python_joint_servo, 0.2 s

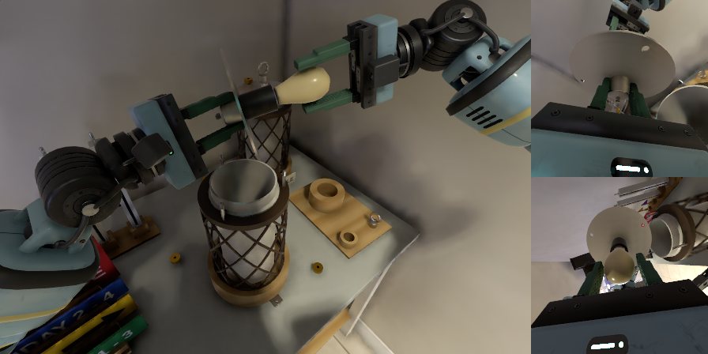R joints 99 51 -53 91 -41 67 39, 529 -158 1209, 1 97 -26, -3 -26 -97, 57. L joints 69 19 -38 115 -126 36 112, 529 -42 1179, 47 -88 10, -26 -24 -93, 33. Torso joints 437. Base. Head -12 41. Camera 179 -18 1357, 74 -16 -66, -21 -98 0
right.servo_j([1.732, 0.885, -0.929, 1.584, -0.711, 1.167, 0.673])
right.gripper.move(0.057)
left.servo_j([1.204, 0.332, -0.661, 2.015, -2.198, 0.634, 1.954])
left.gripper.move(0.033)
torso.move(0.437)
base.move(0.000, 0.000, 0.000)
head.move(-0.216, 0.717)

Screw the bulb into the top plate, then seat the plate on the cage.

right.servo_j([1.676, 0.857, -0.837, 1.585, -0.769, 1.199, 0.240])
left.servo_j([1.203, 0.331, -0.659, 2.016, -2.199, 0.631, 1.955])
left.gripper.move(0.023)
